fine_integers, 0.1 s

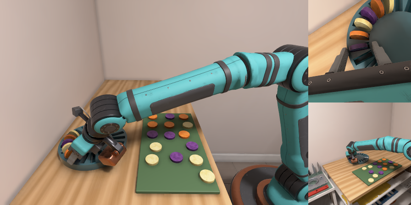R 979 69 44, 55 -23 -80, -38 -92 0, 58. Base. Camera 757 516 455, -5 -89 -45, -100 5 1
97872,6888,4351,28148,-5607,9331,5762,0,0,0

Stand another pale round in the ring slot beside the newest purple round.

97913,6853,4246,28155,-5623,9298,5762,0,-4,0
